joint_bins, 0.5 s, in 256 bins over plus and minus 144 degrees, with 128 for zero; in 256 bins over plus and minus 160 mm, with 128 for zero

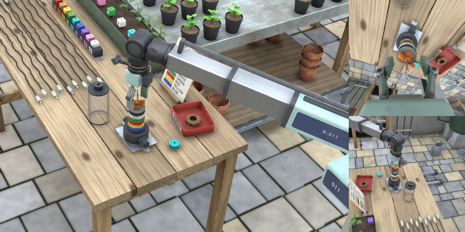R joints 54 97 173 173 0 -97 -169, 518 -649 170, 0 0 -100, -91 -42 0, 66. Torso joints 615. Base. Camera 1253 625 1421, -43 -61 -67, -85 52 7

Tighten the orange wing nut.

128 128 128 128 128 128 128 0 128 128 128 128
